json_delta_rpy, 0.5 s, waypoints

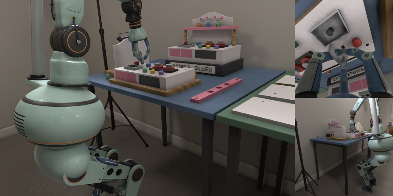R 331 2 881, 14 0 -99, 87 48 12, 16, tips 0 -16 146, 14 7 146, -15 8 146. Base. Camera -453 -860 1060, 65 69 -32, 71 -70 -7

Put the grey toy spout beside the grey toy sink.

{"arm": {"position": {"x": 0.1, "y": -0.2, "z": -3.6}, "rotation": {"roll": -0.1, "pitch": 0.0, "yaw": -0.1}, "grip": 0.01, "thumb": {"thumb_x": 0.0, "thumb_y": 15.4, "thumb_z": -7.7}, "index": {"index_x": -21.0, "index_y": -8.0, "index_z": -12.0}, "middle": {"middle_x": 20.2, "middle_y": -12.9, "middle_z": -13.1}}}
